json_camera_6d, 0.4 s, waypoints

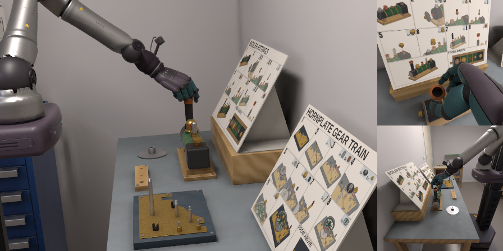R -3 -88 1745, 32 70 64, 84 10 -53, 27, tips 15 18 124, 15 77 125, 7 44 74, -10 40 66, -21 39 59. Base. Camera 584, -6 -96 -27
{"arm": {"position": [-0.003, -0.088, 1.745], "rotation": [0.429, -0.711, 0.557, 0.843, 0.095, -0.529], "gripper": 0.027, "thumb": [0.015, 0.018, 0.124], "index": [0.015, 0.077, 0.125], "middle": [0.007, 0.044, 0.074], "ring": [-0.010, 0.040, 0.066], "little": [-0.021, 0.039, 0.059]}, "base": [0.000, 0.000, 0.000]}

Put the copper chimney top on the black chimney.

{"arm": {"position": [-0.012, -0.108, 1.726], "rotation": [0.429, -0.711, 0.557, 0.843, 0.095, -0.529], "gripper": 0.028, "thumb": [0.015, 0.018, 0.124], "index": [0.015, 0.077, 0.125], "middle": [0.007, 0.044, 0.074], "ring": [-0.010, 0.040, 0.065], "little": [-0.021, 0.039, 0.059]}, "base": [0.000, 0.000, 0.000]}
